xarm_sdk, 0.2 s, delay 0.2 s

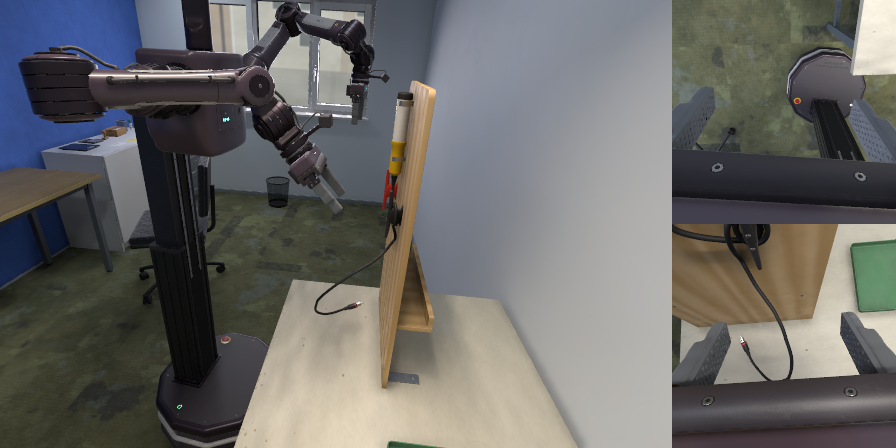R 522 -283 483, 66 8 -74, 12 -99 0, 90. L 464 326 562, 0 0 -100, 0 -100 0, 110. Base. Camera 652 -982 760, -16 89 -43, 98 21 6
right.set_servo_cartesian([522.2, -282.7, 483.0, -179.9, -41.9, 7.0])
right.set_gripper_position(696)
left.set_servo_cartesian([463.8, 325.6, 561.9, 180.0, 0.1, 0.0])
left.set_gripper_position(850)
base.move(0.0, 0.0, 0.0)

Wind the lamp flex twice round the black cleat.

finish()
